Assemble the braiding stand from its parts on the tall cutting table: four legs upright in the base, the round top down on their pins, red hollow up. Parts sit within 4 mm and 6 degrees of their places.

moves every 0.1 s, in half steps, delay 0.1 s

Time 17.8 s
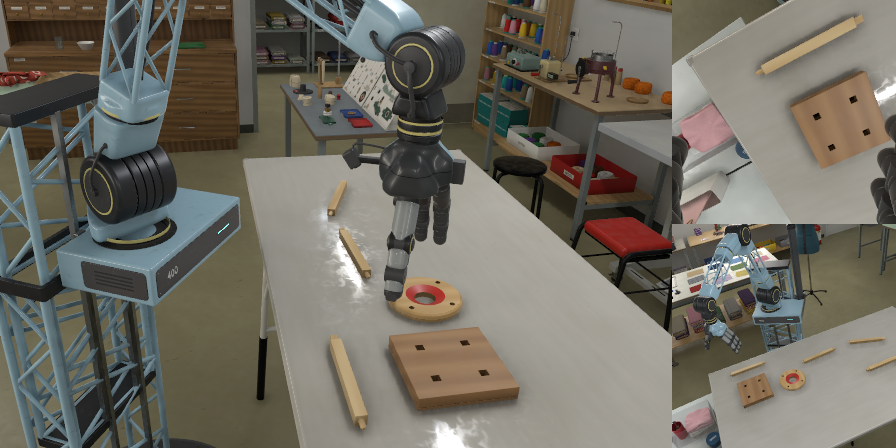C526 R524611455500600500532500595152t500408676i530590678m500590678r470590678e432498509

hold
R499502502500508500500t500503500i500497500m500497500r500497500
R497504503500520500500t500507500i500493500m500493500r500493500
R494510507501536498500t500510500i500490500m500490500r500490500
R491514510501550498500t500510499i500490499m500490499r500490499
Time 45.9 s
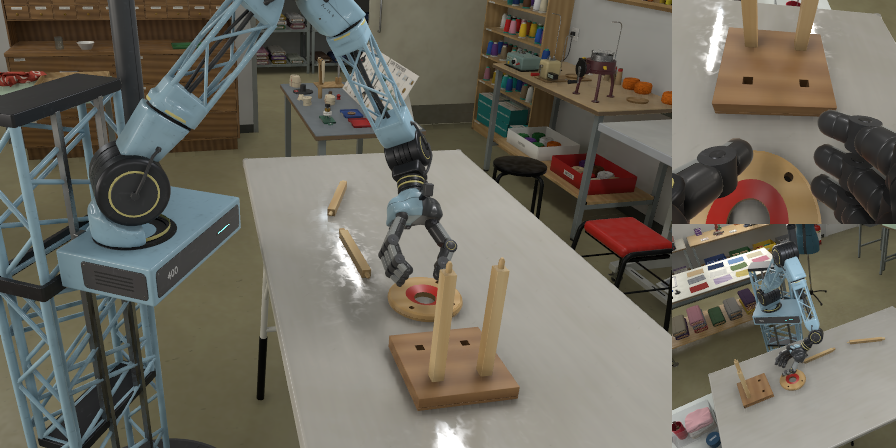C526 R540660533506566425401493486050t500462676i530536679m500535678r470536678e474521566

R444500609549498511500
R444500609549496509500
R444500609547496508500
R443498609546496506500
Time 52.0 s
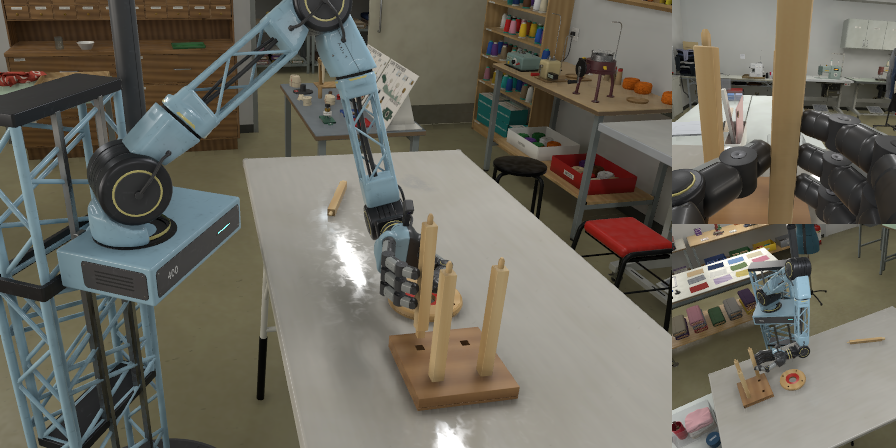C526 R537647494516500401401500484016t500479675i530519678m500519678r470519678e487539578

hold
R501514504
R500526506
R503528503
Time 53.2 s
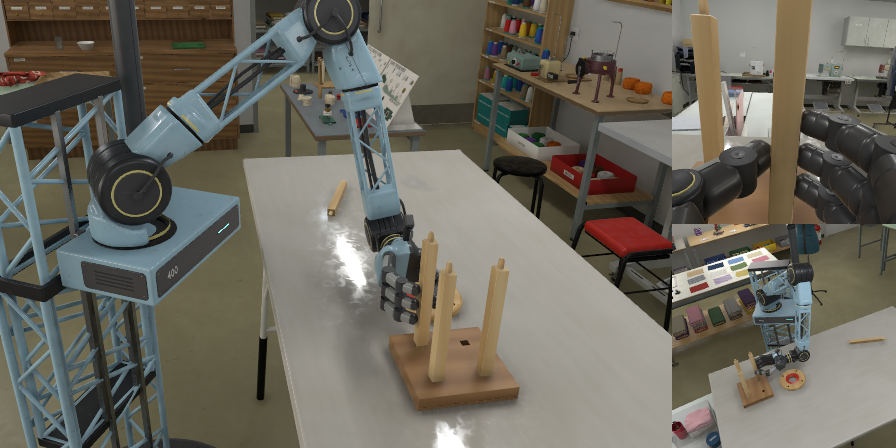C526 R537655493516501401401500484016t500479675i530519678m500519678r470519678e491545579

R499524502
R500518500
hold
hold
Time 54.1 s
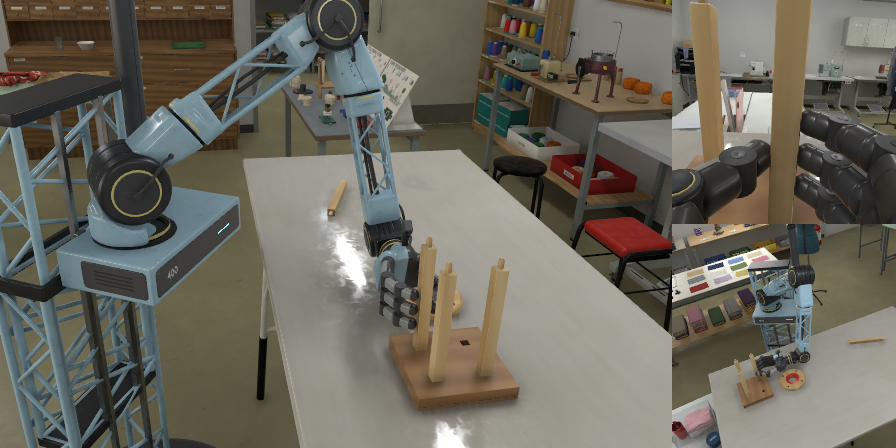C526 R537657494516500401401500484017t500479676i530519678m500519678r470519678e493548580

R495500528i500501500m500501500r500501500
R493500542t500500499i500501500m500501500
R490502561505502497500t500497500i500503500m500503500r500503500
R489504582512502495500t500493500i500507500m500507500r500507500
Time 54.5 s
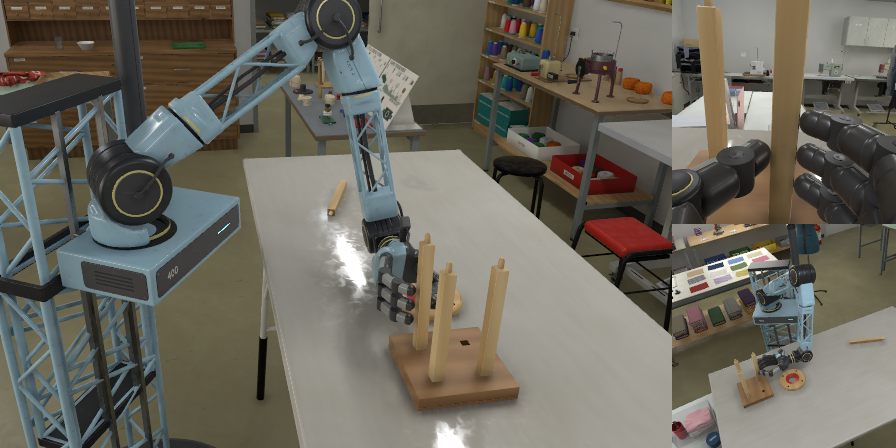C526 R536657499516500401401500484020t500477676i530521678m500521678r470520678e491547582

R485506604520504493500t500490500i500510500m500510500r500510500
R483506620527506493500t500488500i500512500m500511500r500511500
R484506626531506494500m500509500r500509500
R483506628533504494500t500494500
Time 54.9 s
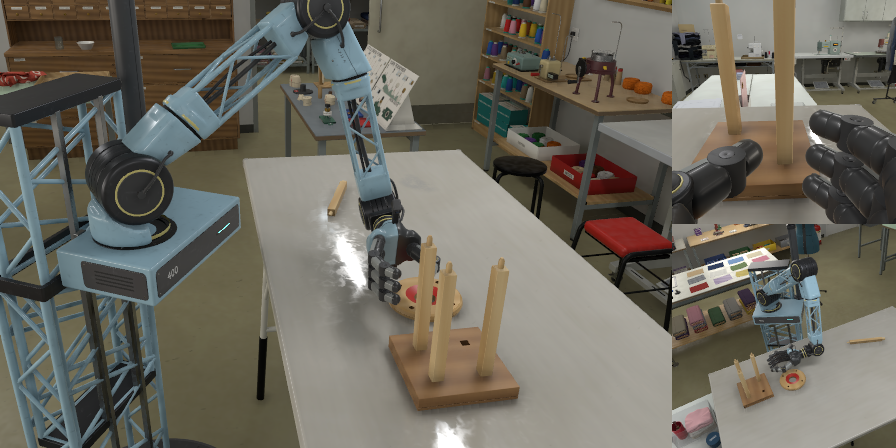C526 R534659520515512402401506486038t500468676i530530678m500530678r470530678e484541586

R482508625535504495500
R479506627535504495500
R479506627534504496500
R477504626533502498500
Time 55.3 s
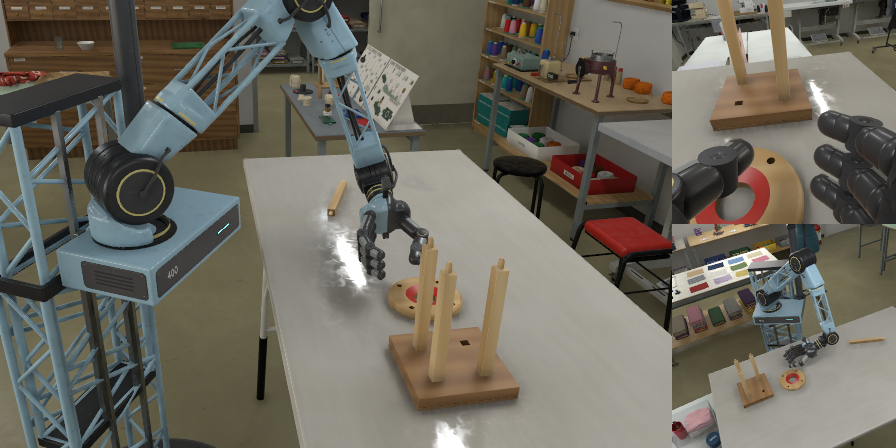C526 R530661546513534407401514491049t500463676i530535678m500535678r470535678e476533587

R478504624535502499500
R478502624535502499500
R476502624535502499500
R473502625535500501500
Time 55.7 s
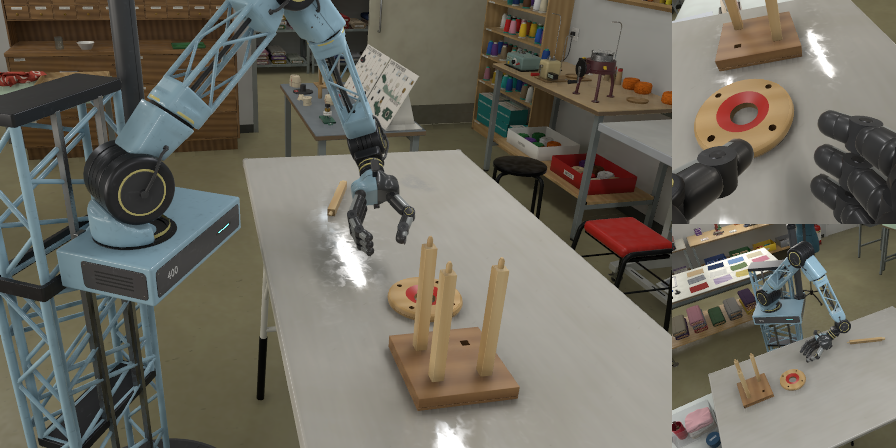C526 R526662573513555417402517496050t500463676i530535678m500536678r470535678e469528587

R474500623535500501500e473482499
R474498623537500501500e477484500
R474498623536502503500
R472498623536502503500
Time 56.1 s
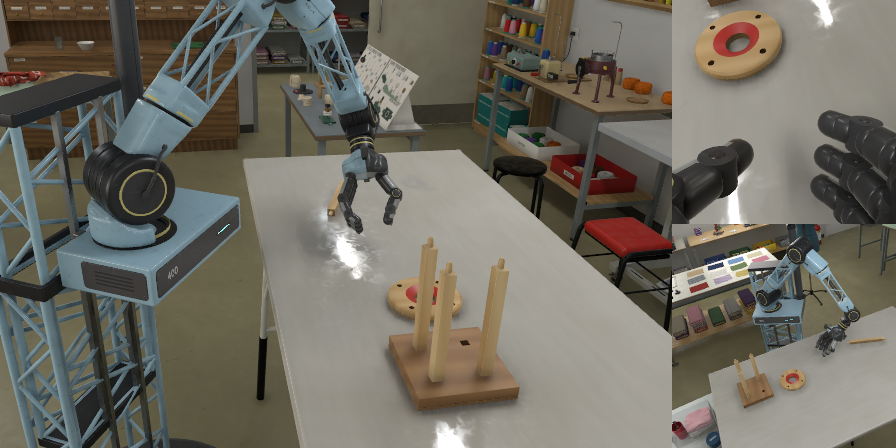C526 R520663600513573433402518500050t500463676i530535678m500536678r470535678e464524587

R472498623536502503500
R470496622536502503500
R470496622536502505500
R470496622536502505500
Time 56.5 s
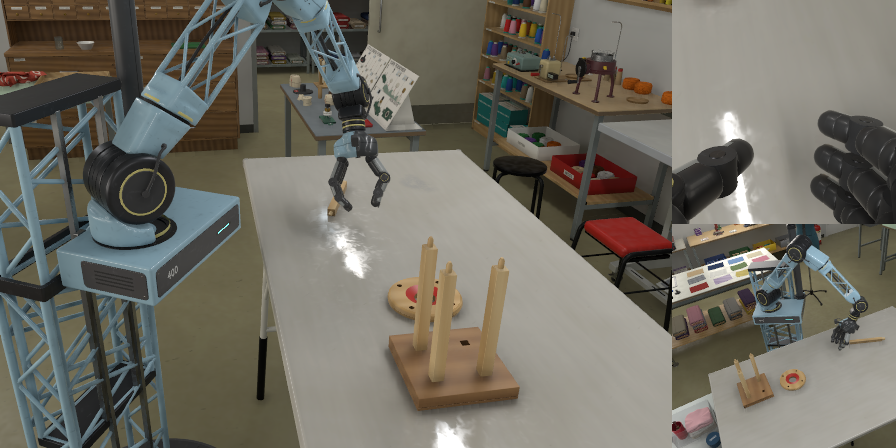C526 R514663626511587453401515506050t500463676i530535678m500536678r470535678e462523587

R470496622536502505500
R468496622535504507500
R469498620537506508500
R472500617537506508500e509510506
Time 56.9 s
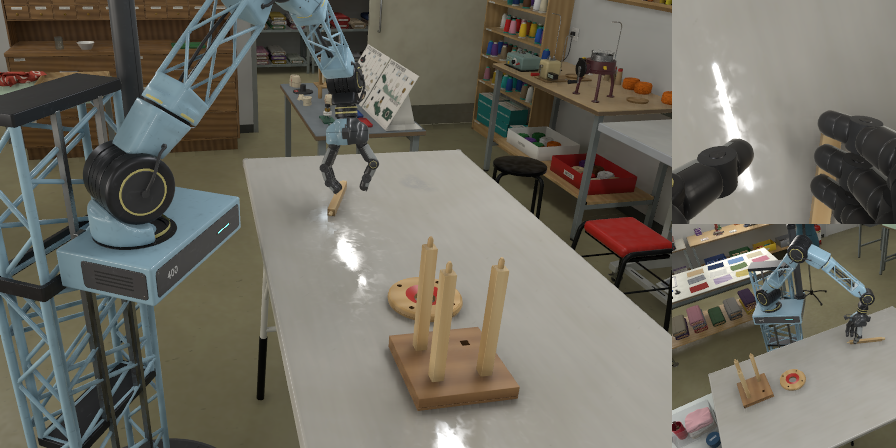C526 R508662652507596475401510511050t500463676i530535678m500536678r470535678e463524588

R476502601531506508500e508512508
R481506580525506507500
R487516550517504505500
R493520527512502503500
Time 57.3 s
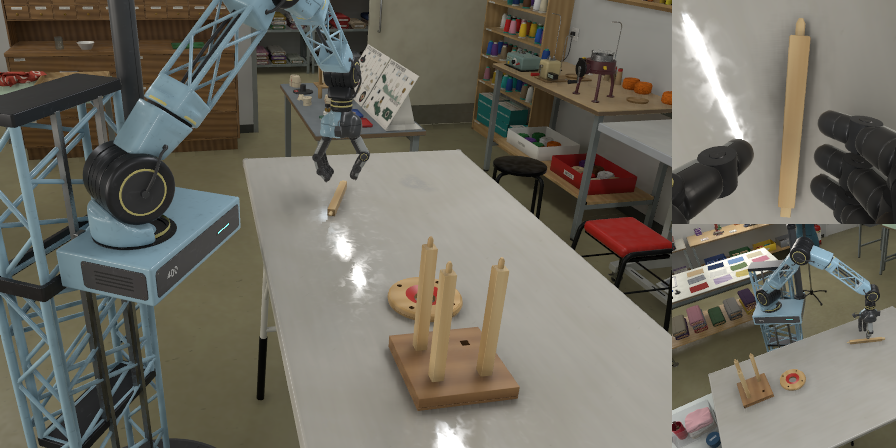C526 R502663674501600495401502516050t500463676i530535678m500536678r470535678e464526591

R499514510
R501506502
hold
hold
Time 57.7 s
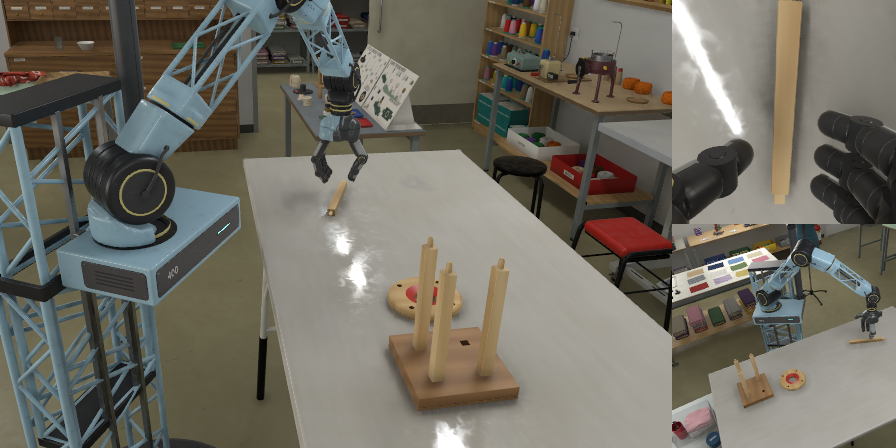C526 R502666678500600500402500517050t500463676i530535678m500536678r470535678e466528591

R501510498t500503500i500497500m500496500r500496500
R501520498t500505500i500495500m500494500r500494500
R501530498
R501532498t500505500i500495500m500494500r500494500
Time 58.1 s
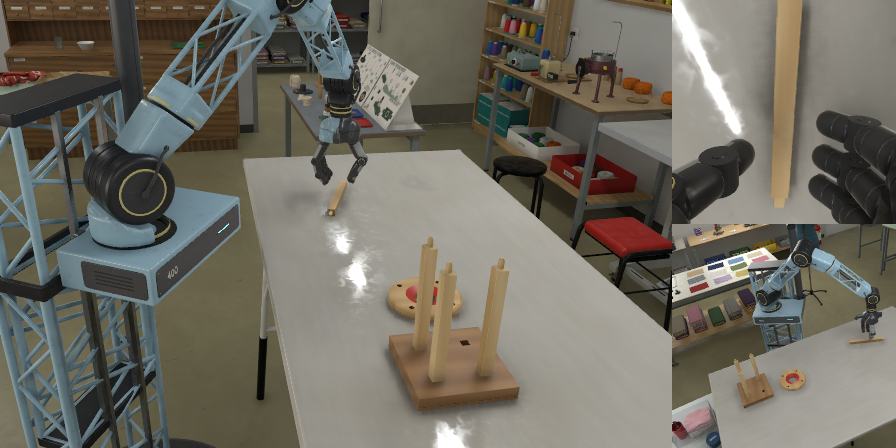C526 R502668678500600500402500517045t500465676i530533678m500533678r470532678e467529592

R501534498t500505500i500496500m500494500r500494500
R501534498t500505500i500496500m500494500r500494500
R499530498t500505500i500496500m500494500r500494500
R498526499t500504500i500496500m500494499r500494499
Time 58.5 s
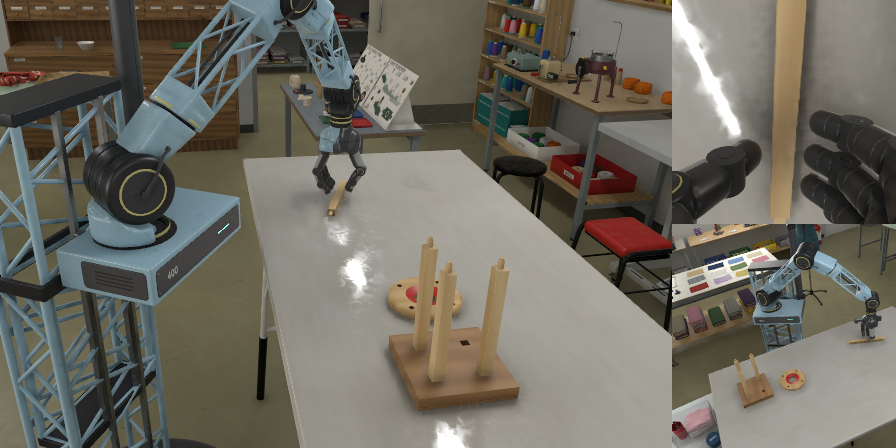C526 R502675677500600500402500517032t500470676i530528678m500526678r470525678e469532594

R498518499t500504500i500496500m500494499r500494499
R498514499t500504500i500496500m500495500r500495500
R501508498t500504500i500496500m500496500r500496500
Rt500499500i500496500m500496500r500496500
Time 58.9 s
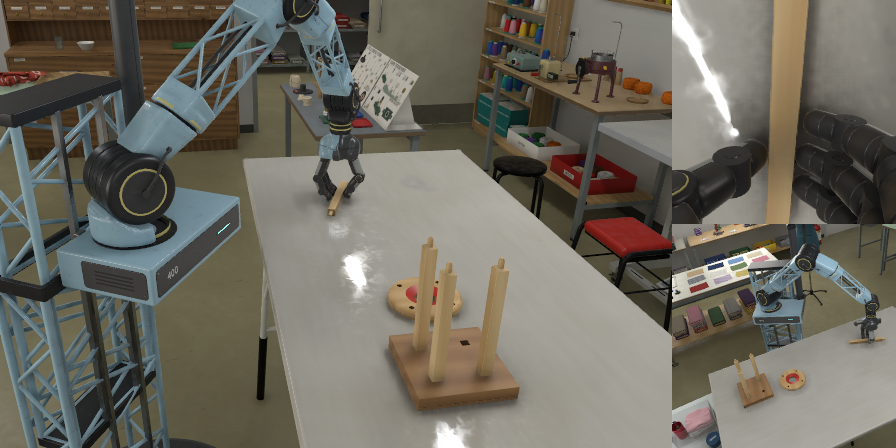C526 R502679677500600500402500517021t500475676i530523678m500519678r470519678e470534596

Rt500499500i500496500m500500499r500501500
Ri500496500m500501500r500501500
Ri500496500m500501500
Ri500496500
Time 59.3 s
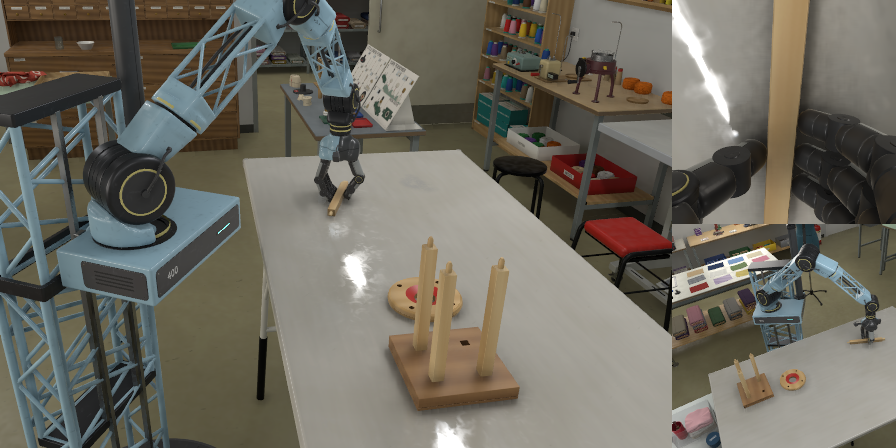C526 R502680677500600500402500517021t500474676i530519678m500518678r470518678e470534596

Rt500505498i500499499m500498499r500497499
Rt500513496i500496498m500494498r500493498
Rt500520493i500492497m500490497r500490497
Rt500520492i500490496m500490496r500489496
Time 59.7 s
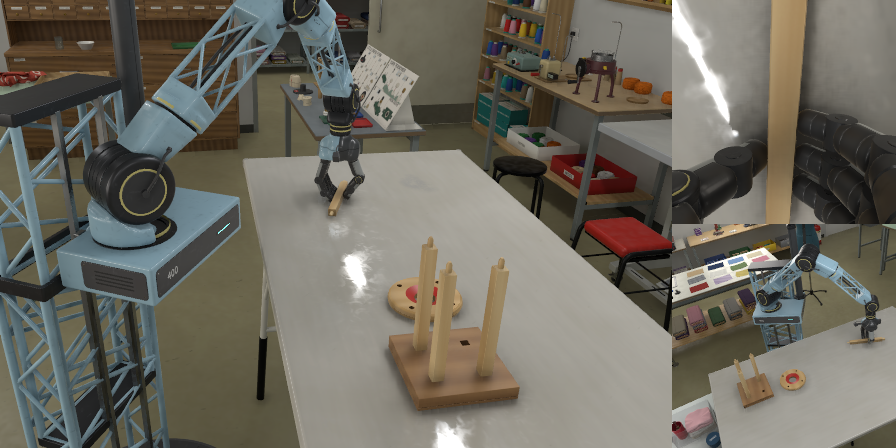C526 R502680677500600500402500517018t500476675i530517678m500517677r470517678e470534596

R500496500i500489496m500489496r500489496
R501484496
R504468491499498498500r500488496
R513450472495498497500
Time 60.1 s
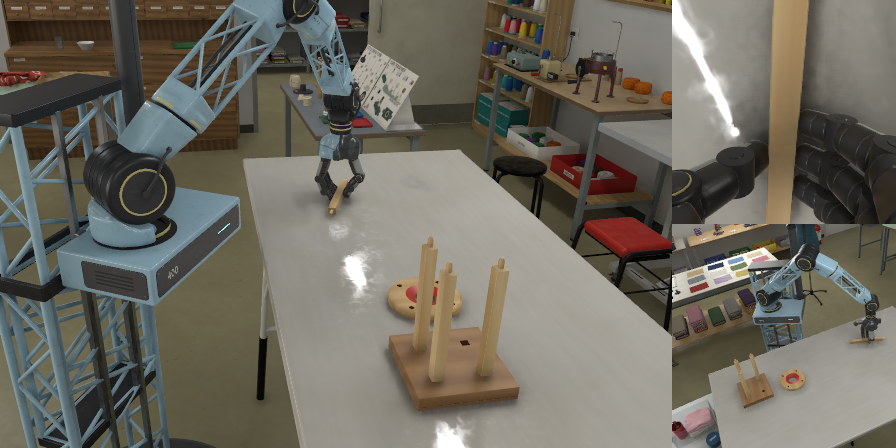C526 R502678677500600500402500517017t500478675i530517678m500517677r470517678e470534595

R525440453489498493500
R538438427486498492500
R545440406480496491500
R547452392474496489500
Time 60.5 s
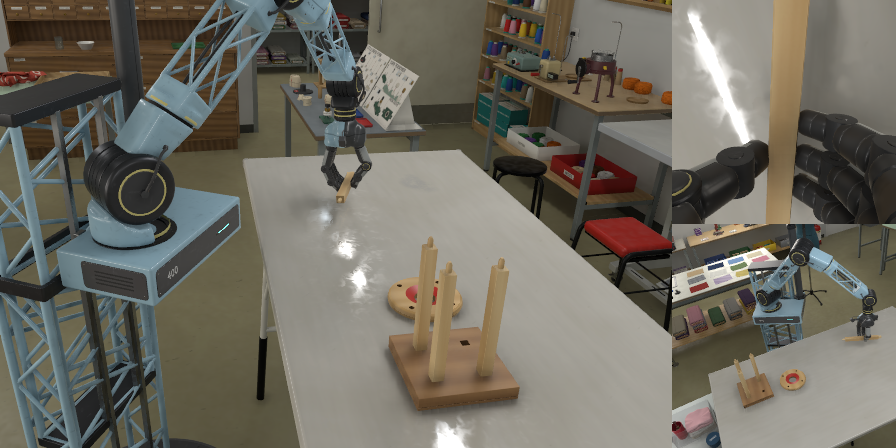C526 R508666665505600492401506515017t500477675i530517678m500517677r470517678e466527589

R546464388471496490500
R546476386469496492500e483482487
R547482382467496493500
R544488381465496493500
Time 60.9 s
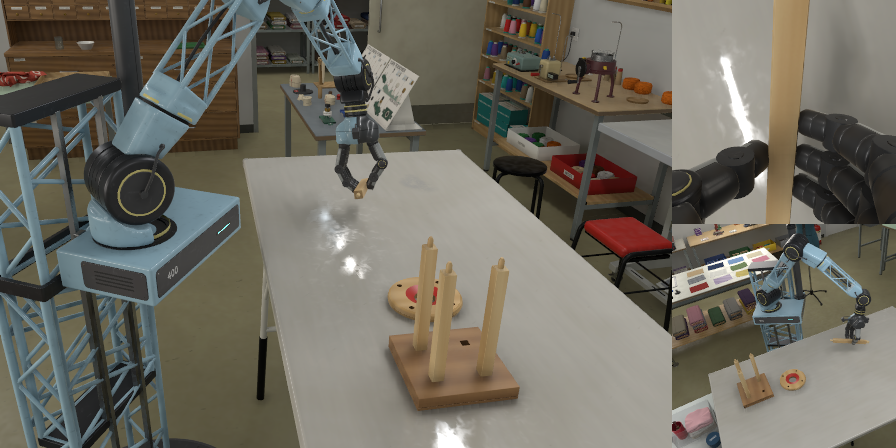C526 R518659641512596473402515509017t500477675i530517678m500517677r470517678e462520583

R544490381464498495500
R544490381466498495500
R544490379466500497500
R542490379466500497500
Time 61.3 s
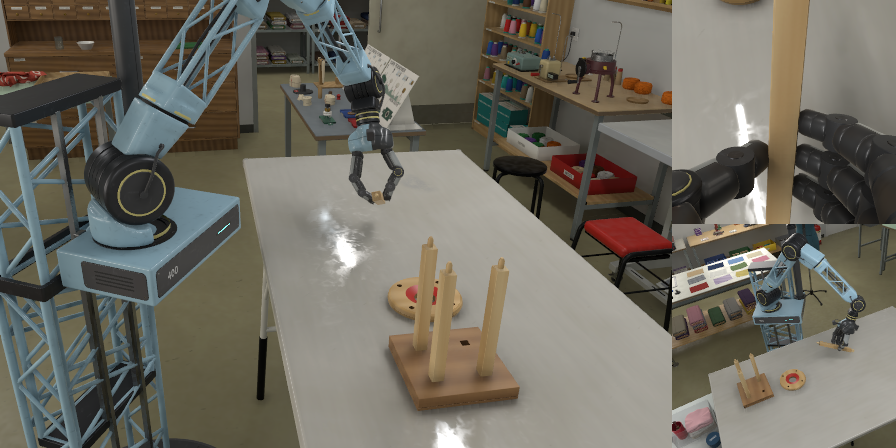C526 R526656616515587453402519503016t500477675i530517678m500517677r470517678e462519581

R542488379466500497500
R542488379466500497500
R540488380466502497500
R540490380465502499500e518516509
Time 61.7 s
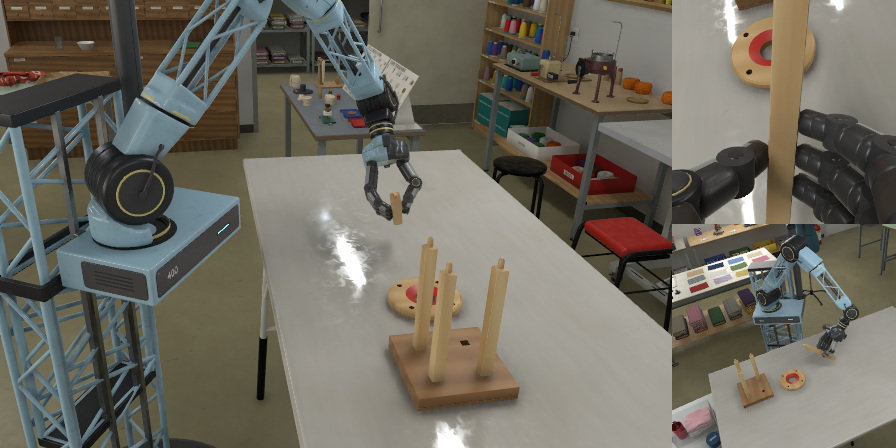C526 R535654591516573434402521499016t500477675i530517678m500517677r470517678e464520580

R538490378465500499500
R536490377465500499500
R537490375465500501500
R537490375464500503500
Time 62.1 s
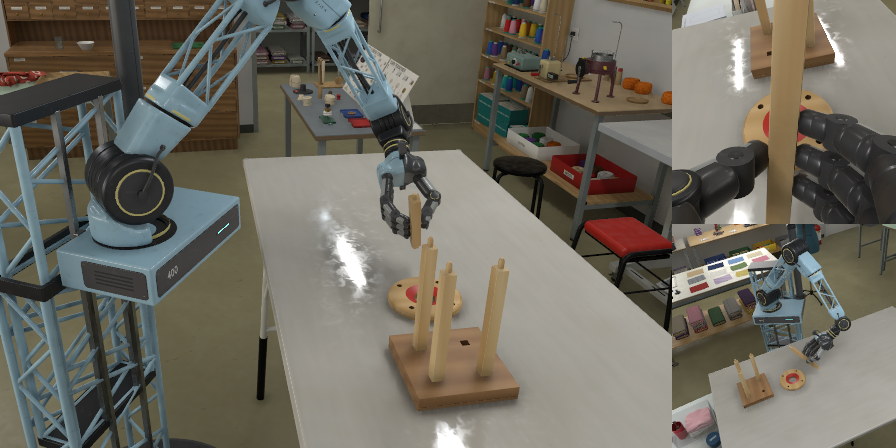C526 R542651565516556418402520495016t500477675i530517678m500517677r470517678e469523580

R534490377464500503500
R532490376464500503500
R533492374464498505500
R533490374463496507500
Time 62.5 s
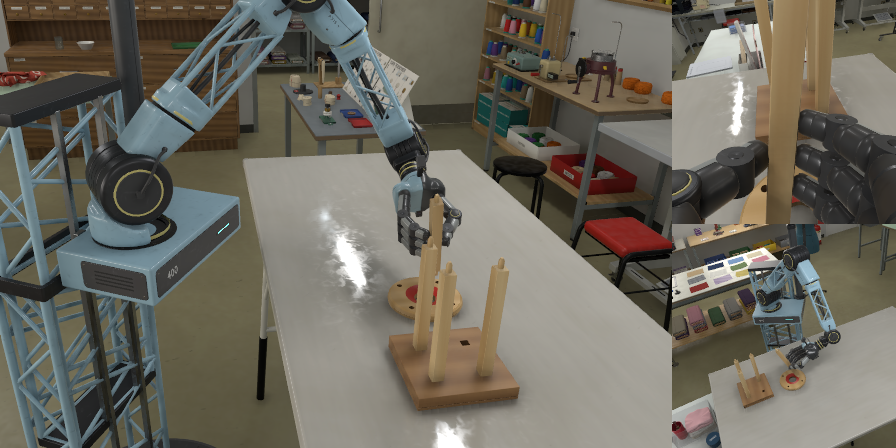C526 R549648539514535407401514491016t500477675i530517678m500517677r470517678e476529579

R530490376465496507500
R527492383467496506500
R523494396469496506500
R518498414476496506500
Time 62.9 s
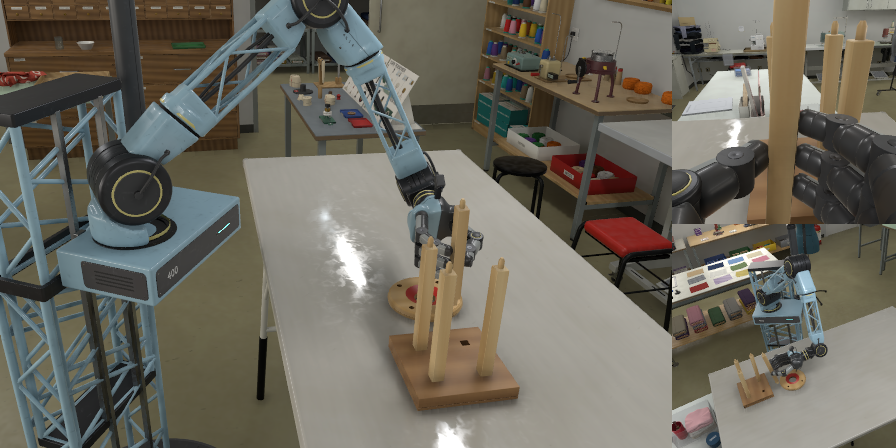C526 R555646514515513402401506486016t500477675i530517678m500517677r470517678e485536578

R516502430480498505500
R511508449487498503500
R507512465491498502500
R503510480t500518493r500488495
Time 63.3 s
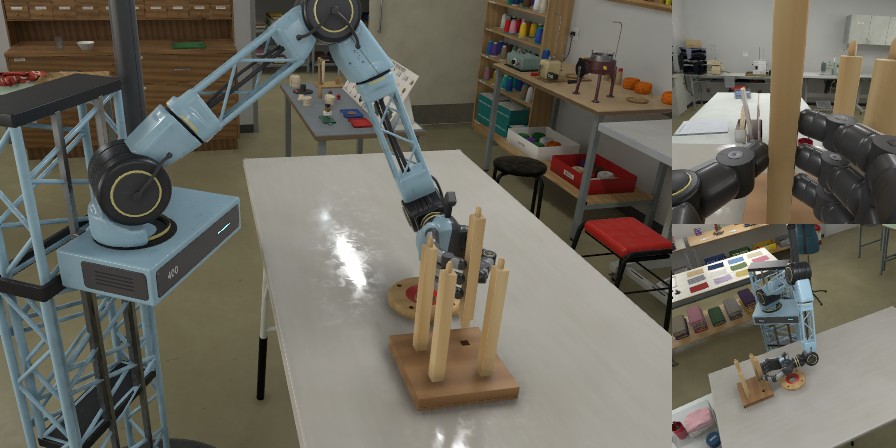C526 R558646501516501401401501484016t500477675i530517678m500517677r470517678e491543577

R501508488
hold
hold
R500500500
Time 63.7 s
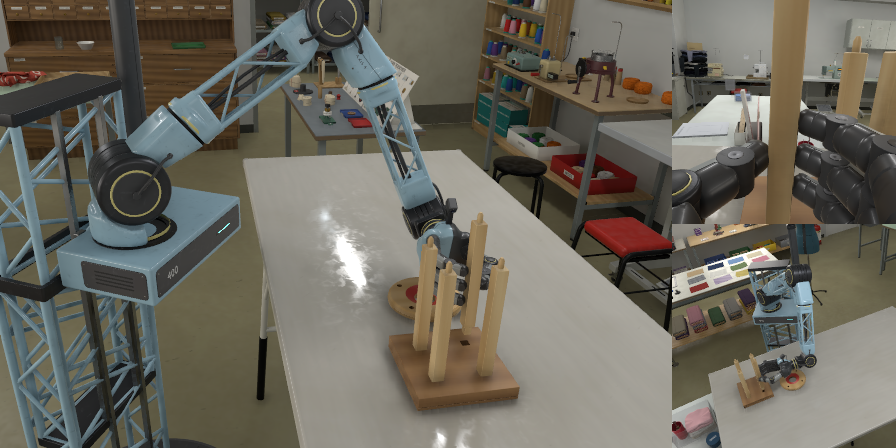C526 R558647499516500401401500484016t500477675i530517678m500517677r470517678e493545577

hold
R500502500
R497510503
R496518507
R499520504
R502518494
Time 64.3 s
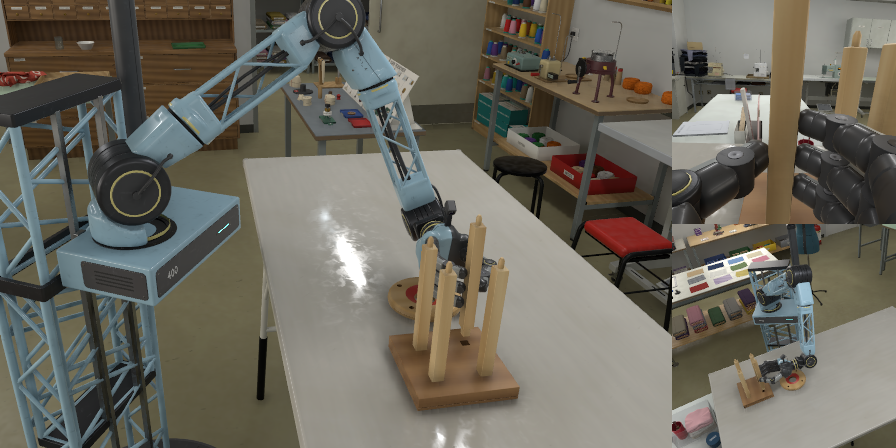C526 R558649499516500401401500484016t500477675i530517678m500517677r470517678e494547577

R501514488
R501512490
R501508496
R502506499
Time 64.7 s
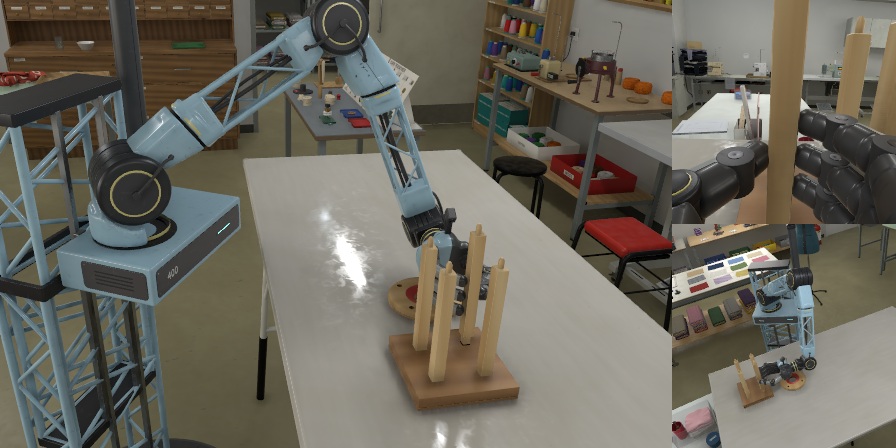C526 R558653498516500401401500484016t500477675i530517678m500517677r470517678e496549577

R500508500
R496510501
R497518503
R499522502
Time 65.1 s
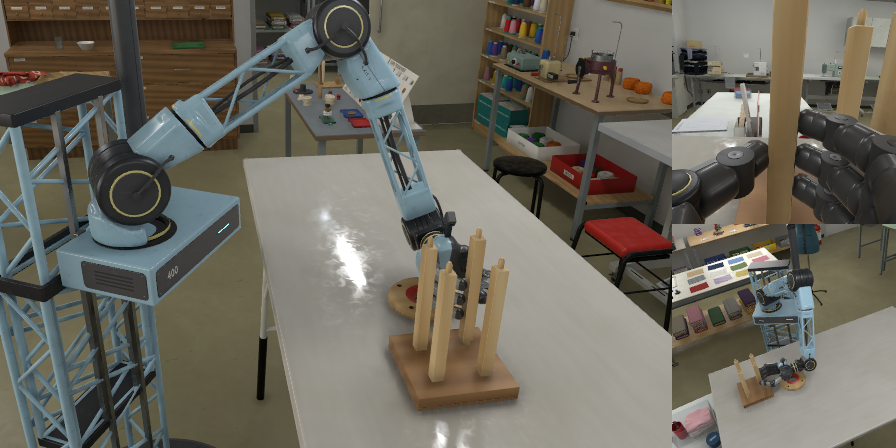C526 R558655498516500401401500484016t500477675i530517678m500517677r470517678e496551578

R502518501
R500506500
hold
hold
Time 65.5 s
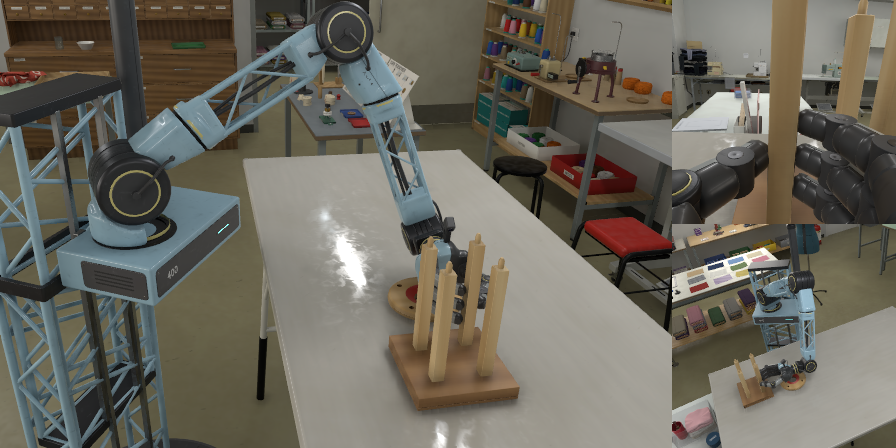C526 R558657498516500401401500484016t500477675i530517678m500517677r470517678e498553578

R500502500t500513496i500491497m500492497r500491497
R499500502t500504499i500497499m500497499r500497499
R498500506t500499500i500501500m500501500r500501500
R496500514
R495500526i500501500m500501500r500501500
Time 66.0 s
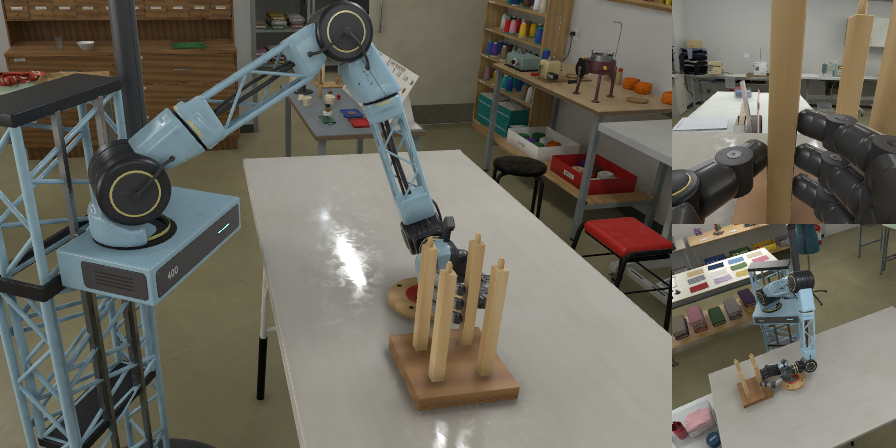C526 R558657499516500401401500484019t500476676i530518678m500518678r470518678e498553578

R494500538502500499500t500500499i500501500m500501500
R494500548512506485500t500498500i500503500m500503500r500503500
R493498552525512467500t500493500i500509500m500509500r500509500
R497498545538520450500t500489500i500512500m500512500r500513500
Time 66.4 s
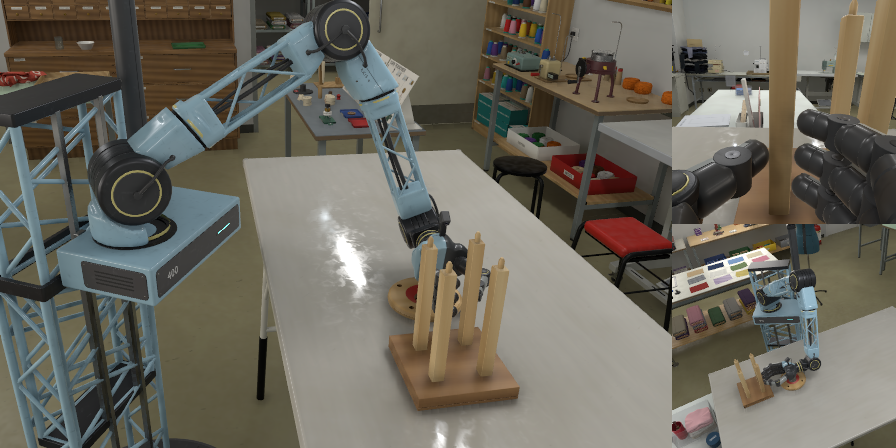C526 R557657506515503401401505485021t500475675i530519678m500519678r470519678e496552581

R499498535547526438500t500487500i500513500m500513500r500514500
R502498532550534435500t500487500i500513500m500513500r500513500
R501498529550538435500t500487500i500512500m500512500r500512500
R503498530548542436500t500487500i500512500m500512500r500512500
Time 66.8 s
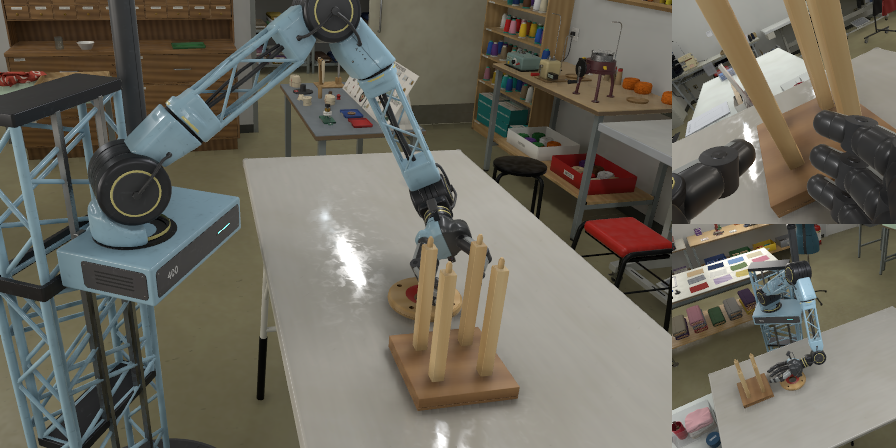C526 R556658514504528404412546510048t500462675i530534678m500534678r470534678e490541576

R501498529545546437500t500487500i500512500m500512500r500511500
R503498530545550439500t500489500i500511500m500511500r500511500
R503498530544554441500
R503496530543556445500t500497500
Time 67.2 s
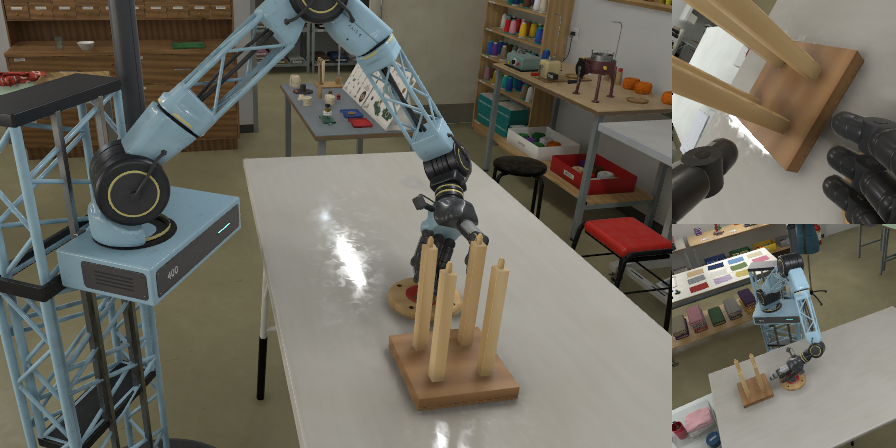C526 R557659521496557418450570552077t500448676i530548678m500548678r470548678e484531568

R503496530542560449500
R505496530541564453500
R505498528540566457500
R507498529540568459500
